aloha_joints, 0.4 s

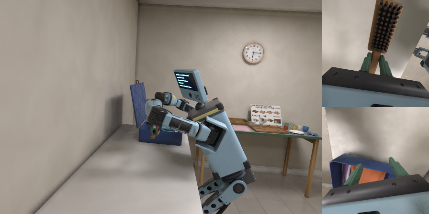R joints 132 55 -80 110 -76 106 -63, 460 -273 240, 0 0 -100, 86 51 0, 76. L joints 139 24 -92 105 112 -91 -8, 433 62 213, -6 -1 -100, -100 -2 6, 23. Torso joints 374. Base. Camera 163 1614 662, 15 -98 -16, -99 -16 6
[2.420, 0.424, -1.612, 1.841, 1.950, -1.588, -0.136, 0.21, 2.299, 0.957, -1.394, 1.921, -1.324, 1.850, -1.091, 0.69, 0.374, 0.000, 0.000, 0.000]

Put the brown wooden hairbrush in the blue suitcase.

[2.420, 0.425, -1.612, 1.841, 1.950, -1.587, -0.136, 0.15, 2.299, 0.957, -1.394, 1.921, -1.324, 1.850, -1.091, 0.69, 0.374, -0.004, -0.062, -0.001]
